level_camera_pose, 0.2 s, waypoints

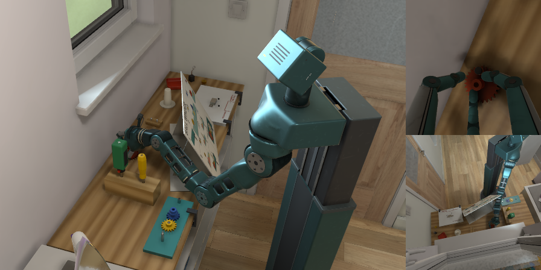R -245 1091 1339, -42 79 45, 76 58 -30, 37, tips 0 -27 152, 23 14 152, -23 13 152. Base. Camera 1927, 4 60 80, 100 -6 0
R439773585458579545576558470037t500500500i500500500m500500500 B500500500

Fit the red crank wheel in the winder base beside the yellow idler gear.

R439773585458579545576558470034i496498501m504498501
